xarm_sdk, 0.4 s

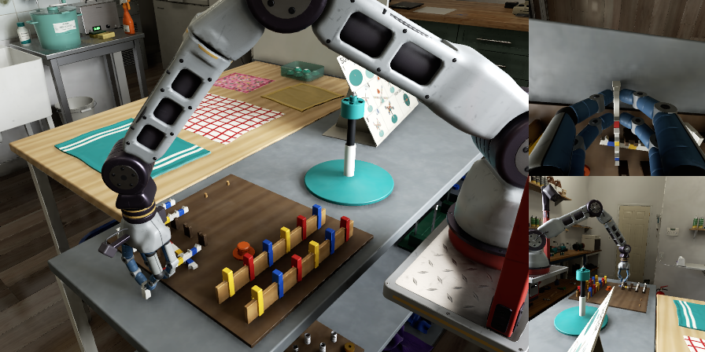R 718 391 898, 4 -3 -100, 99 14 4, 5, tips 18 -11 146, 18 11 146, -18 10 146, -18 -11 146. Base. Camera 77 735 1499, 60 -63 -49, -74 -67 -4
arm.set_servo_cartesian([717.7, 390.7, 898.2, 177.9, 1.9, 97.9])
arm.set_gripper_position(35)
arm.move_thumb(18.3, -10.5, 146.1)
arm.move_index(18.4, 10.7, 146.3)
arm.move_middle(-18.4, 9.9, 146.3)
arm.move_ring(-18.4, -11.1, 146.0)
base.move(0.0, 0.0, 0.0)

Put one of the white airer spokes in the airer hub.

arm.set_servo_cartesian([717.7, 389.6, 912.9, 177.9, 1.9, 97.9])
arm.set_gripper_position(0)
arm.move_thumb(18.3, 3.5, 140.2)
arm.move_index(18.4, -8.4, 137.4)
arm.move_middle(-18.4, -10.4, 136.8)
arm.move_ring(-18.4, 7.9, 137.1)
base.move(0.0, -0.2, 0.0)
